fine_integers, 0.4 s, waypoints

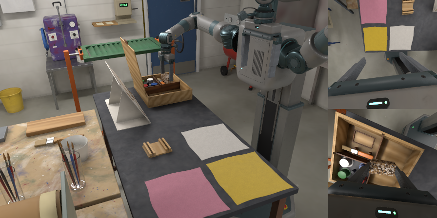R 339 -539 130, 0 0 -100, -11 99 0, 89. L 370 272 441, 0 0 -100, 0 -100 0, 128. Base. Camera 1091 976 791, -38 -80 -47, -89 45 -4
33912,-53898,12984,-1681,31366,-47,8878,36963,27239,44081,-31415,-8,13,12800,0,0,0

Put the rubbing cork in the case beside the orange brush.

26845,-64629,11027,1677,31365,-13,7906,36938,27241,44086,-31422,-8,10,12800,-4,12,0
